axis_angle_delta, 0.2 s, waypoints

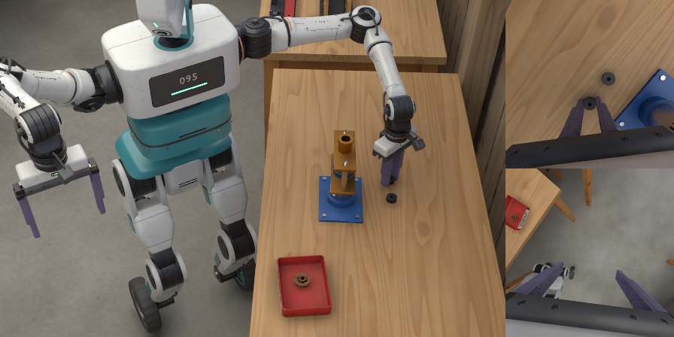R 472 -407 1193, 0 0 -100, 0 -100 0, 128. L 417 475 837, 0 1 -100, 24 -97 -1, 29. Camera 1532 -491 2301, -64 31 -70, 45 89 -2

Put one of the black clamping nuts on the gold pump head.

right position: 0.0 0.0 0.0; rotation: 0.04 -0.04 -1.00 0.1
left position: 0.0 0.0 2.6; rotation: 0.00 -0.03 1.00 3.9; gripper: 1.9
